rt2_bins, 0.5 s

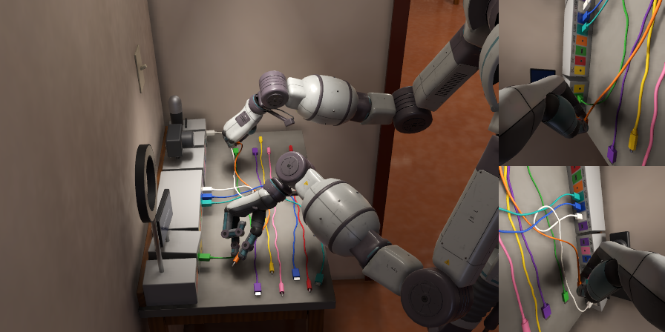R 727 -250 90, 25 -56 -79, 74 64 -22, 0, tips 18 46 153, 25 71 155, 9 56 79. L 621 220 69, 11 70 -71, -97 23 7, 0, tips 18 -39 154, 25 -63 155, 9 -56 80. Base. Camera 327 1274 1084, 19 -80 -57, -98 -21 -4

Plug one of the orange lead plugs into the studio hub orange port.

0 117 194 135 129 153 190 255 128 128 128 128 128 128 128 128 128 129 138 136 119 147 75 255 128 128 128 128 128 128 128 128 128 128 128 128
